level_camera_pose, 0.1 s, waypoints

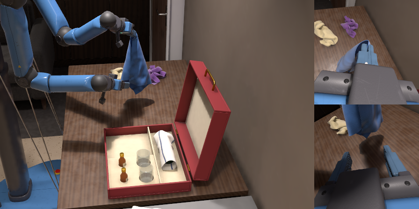R -169 954 1711, 33 47 82, 93 0 -37, 71. L -109 748 1852, 45 56 70, 89 -18 -43, 2. Base. Camera 1172, 1 53 85, 100 -1 0
R458739678533547582593500463071 L473687713545556570589482457002 B500500500

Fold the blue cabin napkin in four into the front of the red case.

R453739680537547580591500458072 L473687713545557569589481458000
